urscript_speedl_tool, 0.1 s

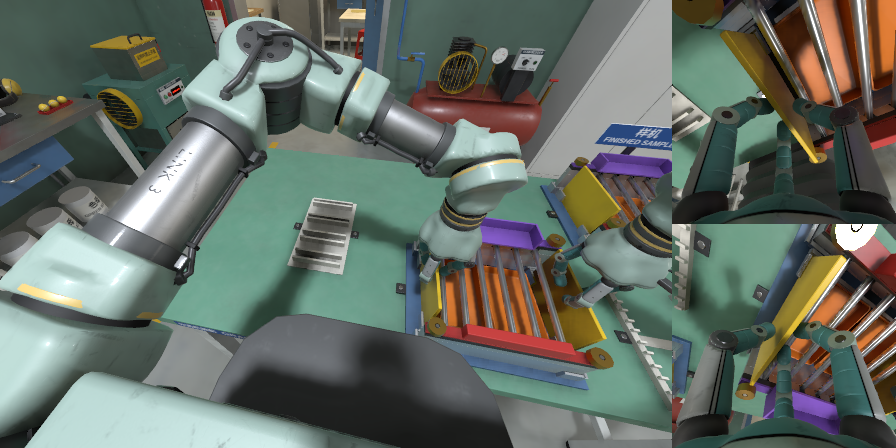R 434 422 209, 2 100 1, -98 2 19, 24, tips 0 -20 146, 17 10 146, -17 10 146. L 190 423 255, 3 100 1, 98 -3 -20, 24, tips 0 20 147, 18 -10 146, -16 -10 146. Base. Camera 1331, 0 75 66, 100 0 0

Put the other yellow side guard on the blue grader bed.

speedl(in_tool([-0.002, -0.111, -0.101, 0.00, 0.00, 0.00]), a=5) # right
rq_move(212) # right
set_thumb([0.000, 0.000, 0.000]) # right
set_index([0.000, 0.000, 0.000]) # right
set_middle([0.000, 0.000, 0.000]) # right
speedl(in_tool([0.000, -0.106, -0.113, 0.00, 0.00, 0.00]), a=5) # left
rq_move(212) # left
set_thumb([0.000, 0.000, 0.000]) # left
set_index([0.000, 0.000, 0.000]) # left
set_middle([0.000, 0.000, 0.000]) # left
set_base([0.000, 0.000, 0.00])
